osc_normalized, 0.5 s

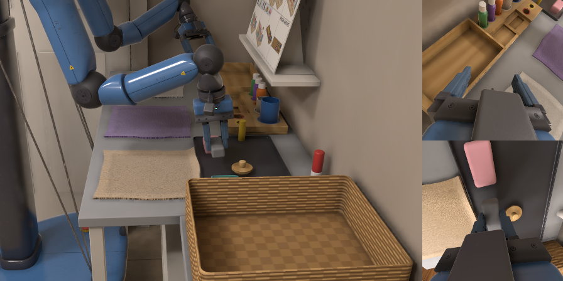R 508 -321 68, 13 0 -99, 99 2 13, 33. L 521 323 126, 36 -56 -75, -84 -54 0, 94. Base. Camera 361 -1495 624, 10 90 -42, 99 -9 4

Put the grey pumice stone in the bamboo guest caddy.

[0.101, 0.638, 0.068, -0.005, -0.153, -0.013, 0.39, 0.000, 0.000, 0.000, 0.000, 0.000, 0.000, -1.00, 0.000, 0.000, 0.000]
